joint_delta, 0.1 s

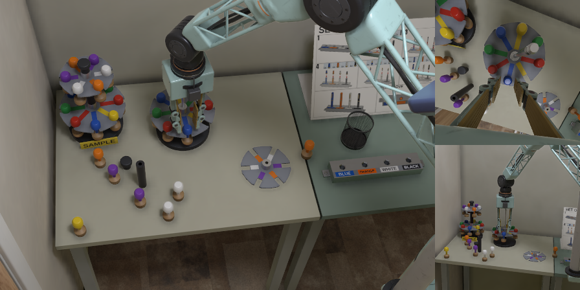R joints -48 47 93 0 41 37, 592 632 921, 0 0 -100, 19 -98 0, 41. Torso joints 143. Camera -424 761 2296, 55 -12 -82, -15 -99 5

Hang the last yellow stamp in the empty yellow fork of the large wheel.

R486499493500508479500
